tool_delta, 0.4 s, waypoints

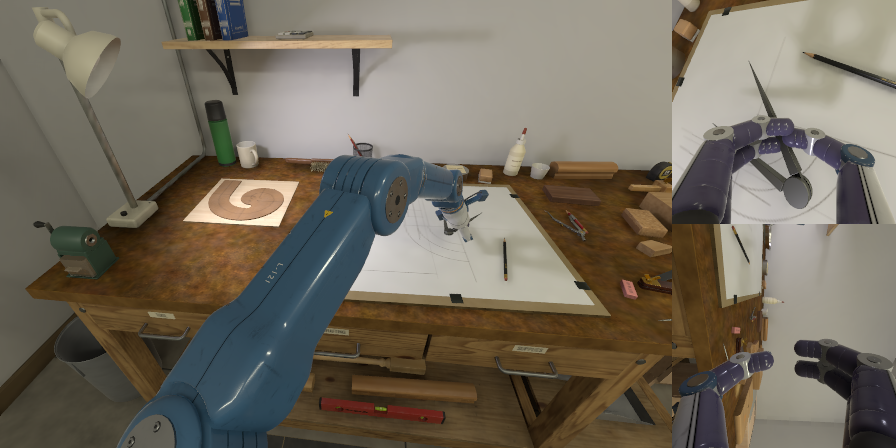R 575 403 235, 12 -2 99, -16 -99 -1, 20, tips 0 -19 130, 12 18 131, -12 18 130. L 341 498 673, 50 77 40, 17 36 -92, 0, tips 0 7 128, 12 1 127, -12 -7 131. Camera 1462, -1 58 81, 100 2 0

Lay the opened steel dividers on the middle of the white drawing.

R500500500499501501501t500500500i500500500m500501500 L463459517514494487500t500488492i500505496m500517489
